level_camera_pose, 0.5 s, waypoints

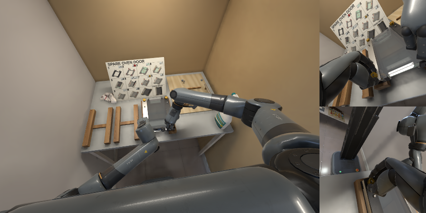R 81 710 349, 1 100 0, -59 1 -81, 14, tips 16 31 123, 25 63 125, 6 60 124, -13 40 65. L -82 709 325, 1 100 0, 32 0 -95, 16, tips 17 -30 124, 25 -63 125, 6 -63 124, -13 -40 66. Base. Camera 760, 0 82 57, 100 0 0
R520678337501600500441501419014t500500500i500500500m500500500r500500500 L480677331501600500532500405016t500500500i500500500m500500500r500500500 B500500500

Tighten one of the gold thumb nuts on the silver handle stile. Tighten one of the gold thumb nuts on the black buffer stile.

R520678337501600500400501503000t503519494i499490497m500492497r500500494 L479677331501600500439500421000t502479493i499509497m500508497r500500495
